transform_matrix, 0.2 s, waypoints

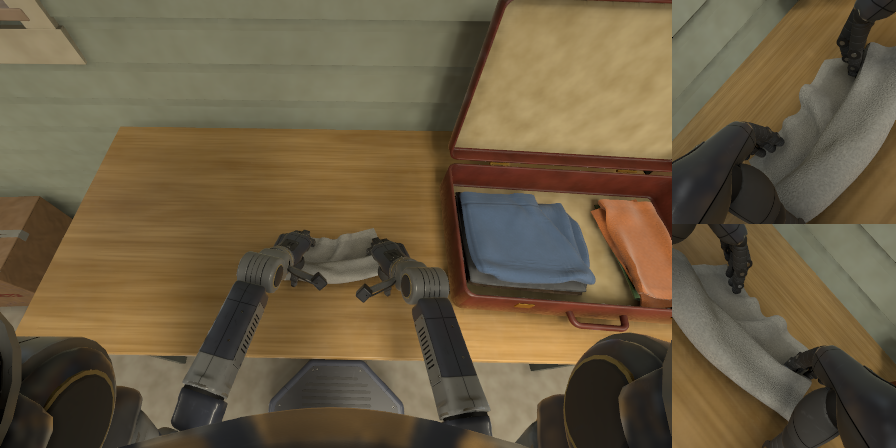R 392 -102 816, 2 0 -100, 95 31 2, 96, tips 15 -10 124, 21 104 125, 4 108 125, -13 105 122, -28 103 103. L 411 92 818, 1 0 -100, -95 30 -2, 96, tips 15 11 123, 21 -104 124, 4 -104 125, -13 -105 122, -28 -103 103. Base. Head 1 60. Camera 98 1 1560, 50 1 -87, 2 -100 0
right matrix: -0.312 0.950 0.021 0.392 0.950 0.312 0.002 -0.102 -0.005 0.021 -1.000 0.816; gripper: 0.096; thumb: 0.015 -0.010 0.124; index: 0.021 0.104 0.125; middle: 0.004 0.108 0.125; ring: -0.013 0.105 0.122; little: -0.028 0.103 0.103
left matrix: -0.297 -0.955 0.015 0.411 -0.955 0.297 -0.004 0.092 0.000 -0.015 -1.000 0.818; gripper: 0.096; thumb: 0.015 0.011 0.123; index: 0.021 -0.104 0.124; middle: 0.004 -0.104 0.125; ring: -0.013 -0.105 0.122; little: -0.028 -0.103 0.103
base: 0.000 0.000 0.000
head: 0.018 1.048

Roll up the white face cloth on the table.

right matrix: -0.311 0.950 0.021 0.393 0.950 0.311 0.002 -0.103 -0.005 0.020 -1.000 0.816; thumb: 0.015 -0.011 0.124; middle: 0.004 0.104 0.125; little: -0.028 0.102 0.103
left thumb: 0.015 0.011 0.124; index: 0.021 -0.104 0.125; middle: 0.004 -0.105 0.125
head: 0.020 1.046
